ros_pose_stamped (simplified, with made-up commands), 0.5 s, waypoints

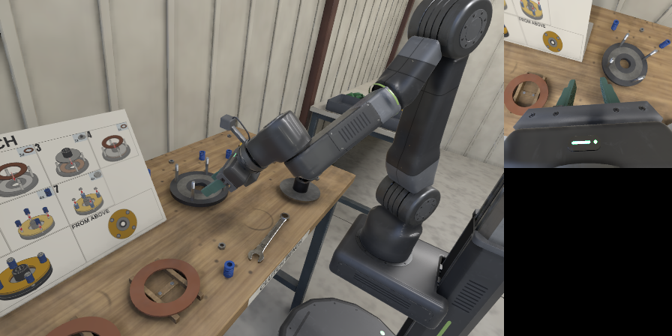R 438 369 156, 64 10 -76, 31 -94 14, 46. Base. Camera 71 816 536, 45 -75 -49, -81 -57 13
pose: {position: {x: 0.4385, y: 0.3690, z: 0.1556}, orientation: {x: 0.922, y: 0.172, z: 0.347, w: 0.010}}
gripper: {position: 0.0456}
base: {forward: 0.0000, left: 0.0000, turn_left: 0.000}

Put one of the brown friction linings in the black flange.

pose: {position: {x: 0.4256, y: 0.5117, z: 0.0748}, orientation: {x: 0.907, y: 0.362, z: 0.199, w: -0.079}}
base: {forward: 0.0000, left: 0.0001, turn_left: 0.000}
